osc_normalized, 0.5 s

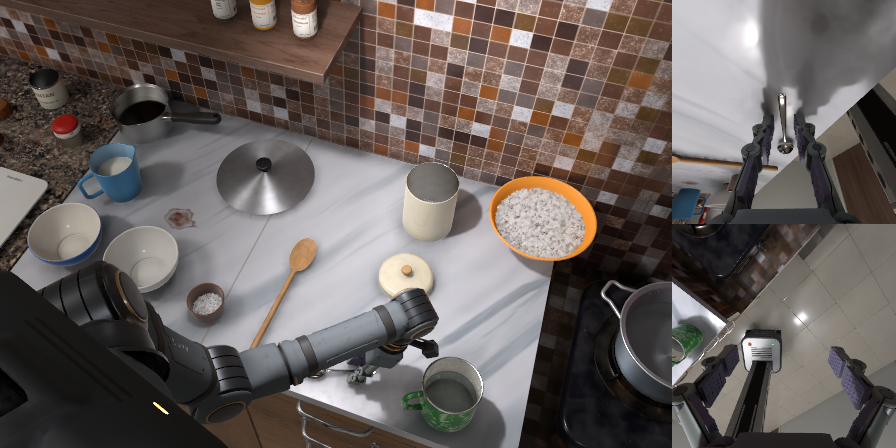R 641 -216 295, 0 0 -100, 0 -100 0, 106. L 403 268 22, -36 16 -92, -42 -91 0, 26. Camera 191 -196 1179, 22 54 -81, 91 -41 -3

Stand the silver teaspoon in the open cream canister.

[-0.001, -0.003, 0.000, 0.000, 0.000, 0.000, -1.00, 0.000, -0.004, -0.005, 0.000, -0.005, 0.000, 0.71]
